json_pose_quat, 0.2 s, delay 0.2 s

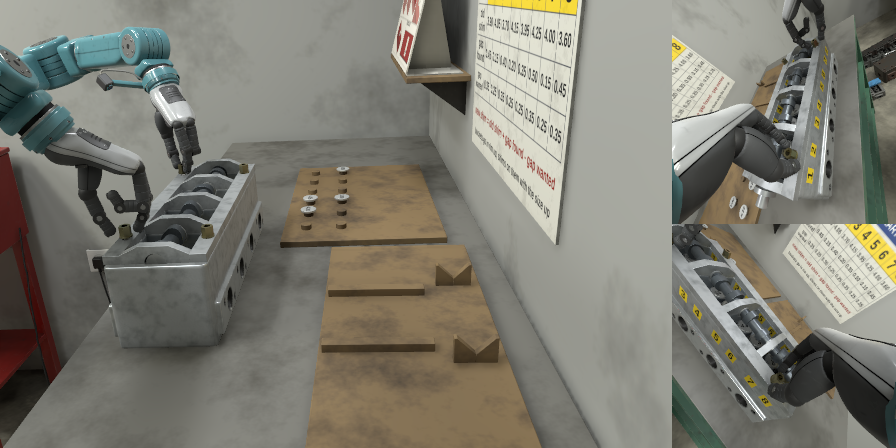R 495 -66 152, 0 0 -100, 99 10 0, 10, tips 15 29 124, 15 65 125, 6 43 74. L 535 219 152, 0 2 -100, -58 81 1, 11, tips 15 -29 124, 16 -65 125, 7 -44 73. Base. Camera 702 -809 430, 9 92 -38, 99 -12 -4
{"right": {"position": [0.495, -0.066, 0.152], "rotation": [0.001, 0.670, 0.742, 0.001], "gripper": 0.010, "thumb": [0.015, 0.029, 0.124], "index": [0.015, 0.065, 0.125], "middle": [0.006, 0.043, 0.074]}, "left": {"position": [0.535, 0.219, 0.152], "rotation": [0.003, -0.304, 0.952, 0.007], "gripper": 0.011, "thumb": [0.015, -0.029, 0.124], "index": [0.016, -0.065, 0.125], "middle": [0.007, -0.044, 0.073]}, "base": [0.000, 0.000, 0.000]}

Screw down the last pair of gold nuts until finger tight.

{"right": {"position": [0.496, -0.067, 0.151], "rotation": [-0.001, 0.350, 0.937, -0.001], "gripper": 0.011, "index": [0.016, 0.064, 0.125]}, "left": {"position": [0.535, 0.218, 0.151], "rotation": [0.001, -0.635, 0.772, 0.001], "index": [0.015, -0.064, 0.126], "middle": [0.007, -0.044, 0.075]}}
